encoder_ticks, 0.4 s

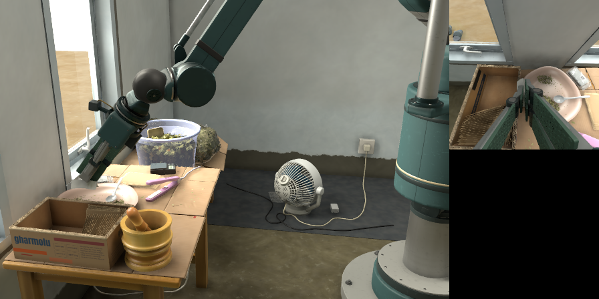R joints -74 56 143 -21 58 -144, 412 1019 160, 44 42 -79, 70 -71 1, 2. Torso joints 17. Camera -703 1375 642, 76 -54 -35, -58 -81 0
1202,2686,3671,1807,2711,405,2,17

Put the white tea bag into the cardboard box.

1160,2731,3606,1783,2731,464,0,17
